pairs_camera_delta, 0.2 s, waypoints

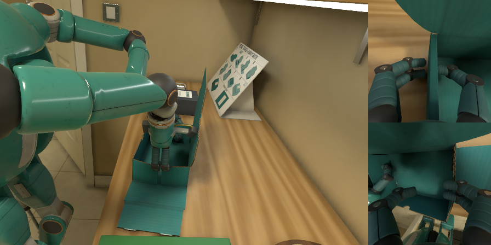R -54 89 674, -2 65 76, -9 76 -65, 46, tips 0 -33 130, 12 30 130, -12 32 131. L -7 47 861, 66 70 28, -8 43 -90, 14, tips 0 17 129, 12 -14 130, -12 -14 129. Base. Camera 466, 11 -88 -46

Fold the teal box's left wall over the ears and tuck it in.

R: position x=-5 y=+8 z=+4 rotation rx=+1.1 ry=+0.2 rz=+0.7 grip=+4 thumb thumb_x=+0 thumb_y=+0 thumb_z=+0 index index_x=+0 index_y=+2 index_z=+1 middle middle_x=+0 middle_y=+5 middle_z=+3 | L: position x=-2 y=+13 z=+5 rotation rx=+3.9 ry=+0.7 rz=-2.6 grip=+9 thumb thumb_x=+0 thumb_y=+4 thumb_z=+0 index index_x=+0 index_y=-4 index_z=+1 middle middle_x=+0 middle_y=-4 middle_z=+1 | base forward=+0 left=+0 turn_left=+0.0
